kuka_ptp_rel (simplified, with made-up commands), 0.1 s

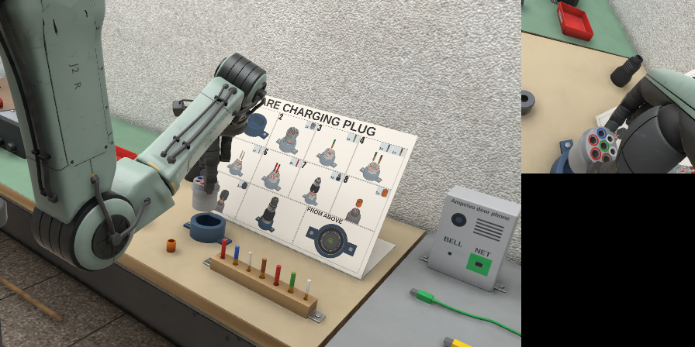R joints 9 2 121 27 -96 -38, 521 39 126, 1 1 -100, 78 63 1, 27, tips 19 23 148, 19 86 150, 8 54 76, -14 51 68. Torso joints 687. Camera -284 -412 504, 86 36 -36, 42 -90 12

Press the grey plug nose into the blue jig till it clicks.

PTP_REL {A1 0.96, A2 0.31, A3 -0.92, A4 1.25, A5 -0.70, A6 -2.05}
GRIP(12.3)
